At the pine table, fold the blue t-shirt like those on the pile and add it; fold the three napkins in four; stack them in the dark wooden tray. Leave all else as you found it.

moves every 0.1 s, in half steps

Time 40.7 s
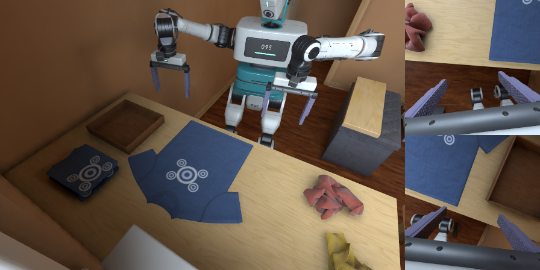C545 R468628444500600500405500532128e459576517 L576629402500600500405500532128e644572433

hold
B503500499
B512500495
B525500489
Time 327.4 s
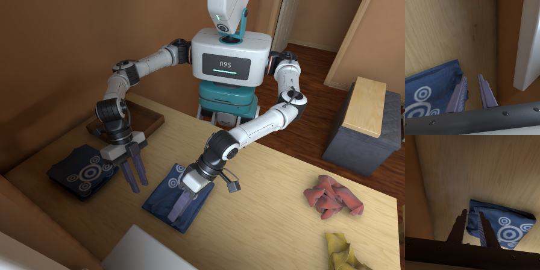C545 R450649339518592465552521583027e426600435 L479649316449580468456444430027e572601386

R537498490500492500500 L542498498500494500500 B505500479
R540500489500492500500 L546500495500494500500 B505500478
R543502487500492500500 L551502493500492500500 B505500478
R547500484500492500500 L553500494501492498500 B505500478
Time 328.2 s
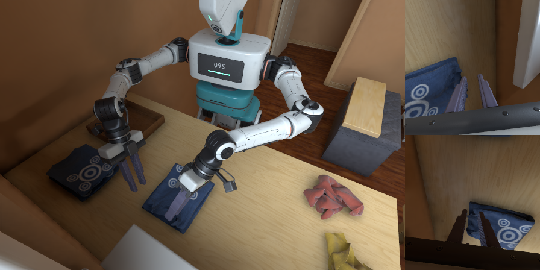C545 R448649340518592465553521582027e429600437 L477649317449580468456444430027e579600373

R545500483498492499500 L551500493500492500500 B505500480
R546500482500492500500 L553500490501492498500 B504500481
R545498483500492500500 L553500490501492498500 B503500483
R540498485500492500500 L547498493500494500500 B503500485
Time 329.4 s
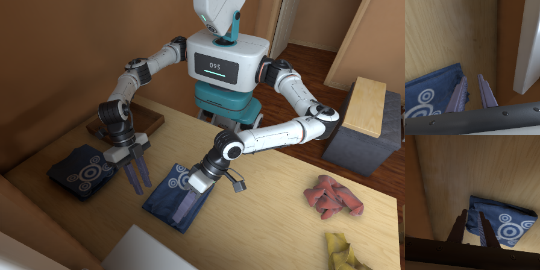C545 R454649337520592466550520584027e439598435 L483649316450580466458444429027e587600366

R503500499 L504500497
hold
hold
hold
R502502501501502498503 L501502503504498497503
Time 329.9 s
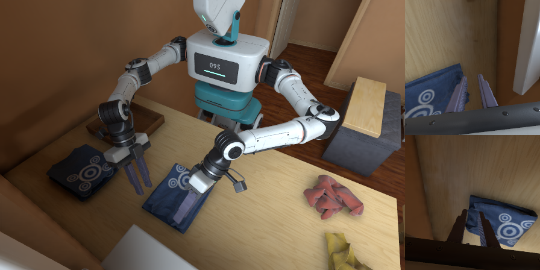C545 R454649337520592466549520585027e439598434 L484649315450580466458444429027e587600366

R505502503502504496505 L502504508509496496506
R509504505503506495500 L506506514515494492500
R512506504504510493504 L506508519520492488509
R512510504505510491500 L506510519524490485500
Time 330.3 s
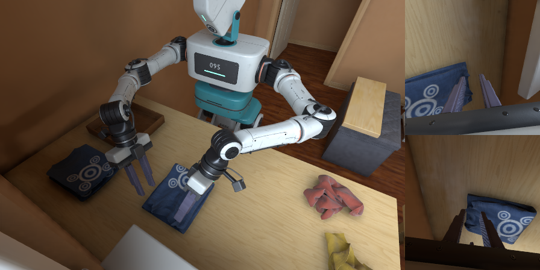C545 R456650338522592467554517582036e439599435 L485650318456586473459455421036e583599365

R511510506505510491503 L506512519524490485503
R511510506505510491500 L505512516523492487500
R512512504505510491503 L506512514523490487503
R510514503505510491500 L507512513523490487500
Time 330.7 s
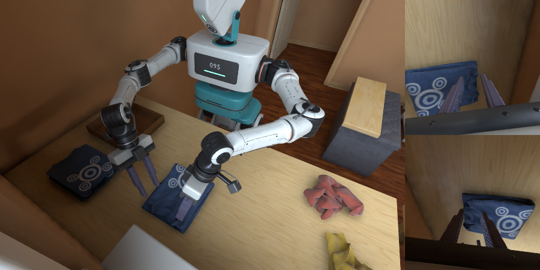C545 R458652339525592469562510578042e438601435 L486653322467594487462474411042e574598365

R509512505505510491503 L505514512521492486503
R507512504505510491500 L503516511522492484500
R505516503505510491500 L502516510523490487500
R508522502504508493500 L502522510516492491500
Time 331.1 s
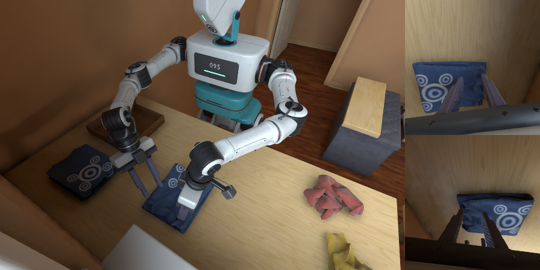C545 R460655340529591470568502573045e438603435 L487656324477597502466494406045e563598367

R508528502503506495500 L502530508511496492500
R507536504 L502538505
R505542503 L501542503
R502538501 L502538501
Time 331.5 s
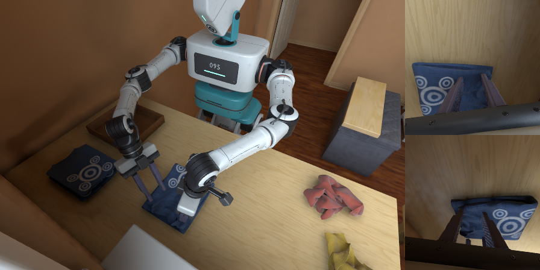C545 R461663341531591471570500571045e437607435 L487664326481598507468500405045e559601367

R500530500 L502530501
R500522500 L500520500500498500500
R500516500 L501516498
L501512498
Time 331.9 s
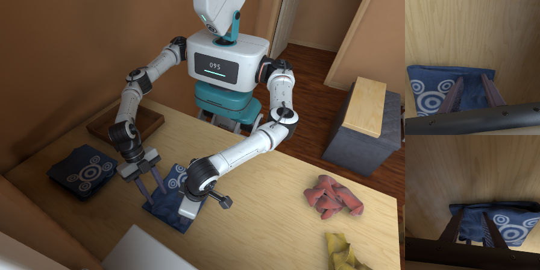C545 R461667341530590470570500571045e437610436 L487668326480598506469500405045e560604367

R500510500
hold
hold
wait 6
R500508500502500501491 L501510498500500500492
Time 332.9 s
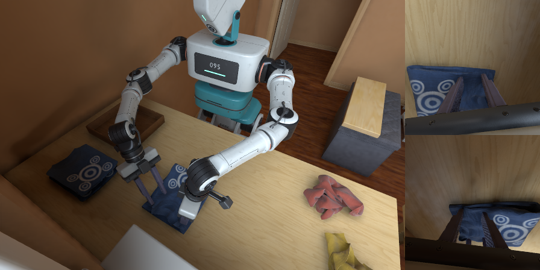C545 R461667341531590470570500571045e437610436 L487668326480598507469500405045e560604367

hold
L501508498
hold
hold
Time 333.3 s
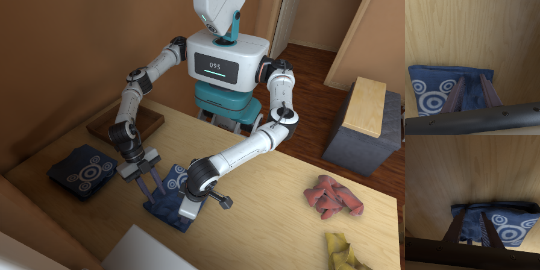C545 R461667341530591470570500571036e437610435 L487668326480598507469500405037e560604367

hold
R500508500500500500490 L501508498500500500490
R500508500500500500490
hold
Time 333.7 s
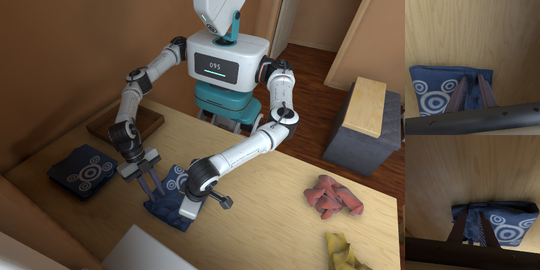C545 R462667341531590470570500571027e437610436 L487668326480598507469500405028e560604367

hold
R498508499502500501492 L501508498499500497490
hold
R498508499499500502492 L499508497500500500500
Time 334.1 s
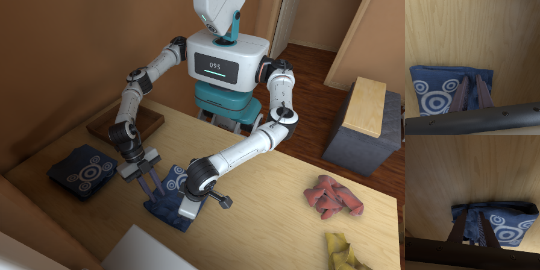C545 R462667341531590471570499571027e437610435 L487668326481598506469500405018e560603367

hold
hold
hold
R498508499502500501490 L501508498500500500491
R498508499502500501490 L501508498500500500491
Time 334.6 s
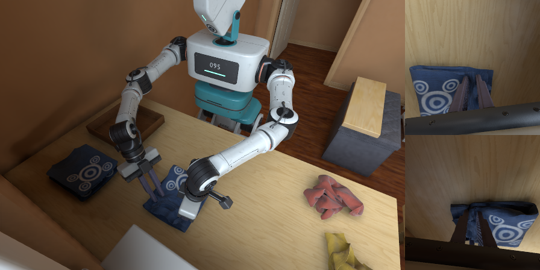C545 R462667341530590470570500572019e437610436 L487668326480598507469500405018e560604367

R498508499500500500490 L499508497500500500491
L499508497500500500492
R498508499502500501492 L501508498500500500495
R497508501502500501495
